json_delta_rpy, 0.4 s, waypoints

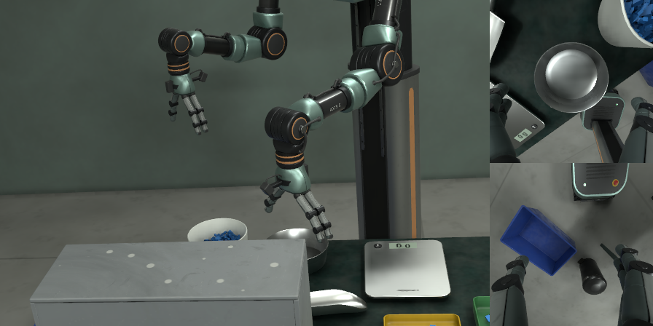R 432 -237 904, 0 0 -100, 0 100 0, 126, tips 0 -75 146, 12 74 147, -12 74 147. L 550 364 846, 0 0 -100, 0 -100 0, 126, tips 0 94 133, 12 -93 134, -12 -93 134. Camera 1470 1529 1659, -52 -75 -40, -79 60 -11

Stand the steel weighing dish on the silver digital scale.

{"right": {"position": {"x": 0.1, "y": 0.1, "z": 0.1}, "rotation": {"roll": 0.0, "pitch": -0.1, "yaw": 0.0}}, "left": {"position": {"x": 4.9, "y": -1.0, "z": -18.2}, "rotation": {"roll": 0.0, "pitch": -0.1, "yaw": 0.0}, "thumb": {"thumb_x": 0.0, "thumb_y": -1.0, "thumb_z": 1.0}, "index": {"index_x": 0.0, "index_y": 1.0, "index_z": 1.0}, "middle": {"middle_x": 0.0, "middle_y": 1.0, "middle_z": 1.0}}}
